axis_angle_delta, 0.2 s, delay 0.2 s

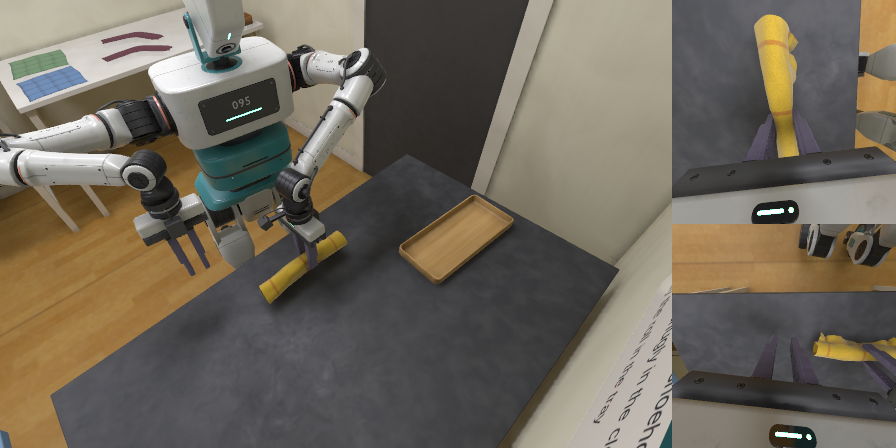R 388 -266 172, 15 0 -99, 0 100 0, 24. L 445 -16 66, 2 1 -100, -99 -14 -3, 31. Base. Camera 987 -241 836, -58 34 -74, 55 83 -5

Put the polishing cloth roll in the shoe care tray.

right position: 0.0 0.0 0.0
left position: 3.1 7.3 3.1; rotation: 0.05 -0.97 -0.24 4.1; gripper: 2.6
base: 0.0 0.0 0.0
